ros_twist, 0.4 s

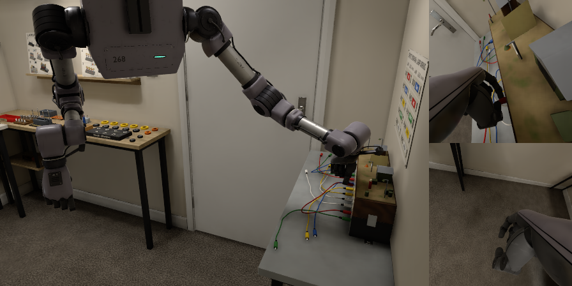R 87 -280 137, -49 -4 -87, 87 1 -49, 10, tips 15 29 108, 22 64 110, 5 43 74, -11 40 66, -27 38 59. L 331 640 98, 15 -14 -98, 82 -54 20, 0, tips 9 -39 108, 21 -54 111, 5 -45 63, -12 -43 56, -28 -40 51. Base. Camera 1051 -176 646, -86 36 -35, 40 92 -3

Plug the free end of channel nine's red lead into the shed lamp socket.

right_twist: {linear: {x: 0.000, y: 0.000, z: 0.000}, angular: {x: 0.00, y: 0.00, z: 0.00}}
right_gripper: {position: 0.011}
right_thumb: {thumb_x: 0.000, thumb_y: 0.000, thumb_z: 0.000}
right_index: {index_x: 0.000, index_y: 0.000, index_z: 0.000}
right_middle: {middle_x: 0.000, middle_y: 0.000, middle_z: 0.000}
right_ring: {ring_x: 0.000, ring_y: 0.000, ring_z: 0.000}
right_little: {little_x: 0.000, little_y: 0.000, little_z: 0.000}
left_twist: {linear: {x: 0.009, y: 0.005, z: 0.004}, angular: {x: 0.00, y: 0.00, z: 0.00}}
left_gripper: {position: 0.000}
left_thumb: {thumb_x: 0.000, thumb_y: 0.000, thumb_z: 0.000}
left_index: {index_x: 0.000, index_y: 0.000, index_z: 0.000}
left_middle: {middle_x: 0.000, middle_y: 0.000, middle_z: 0.000}
left_ring: {ring_x: 0.000, ring_y: 0.000, ring_z: 0.000}
left_little: {little_x: 0.000, little_y: 0.000, little_z: 0.000}
cmd_vel: {linear: {x: 0.000, y: 0.000}, angular: {z: 0.000}}
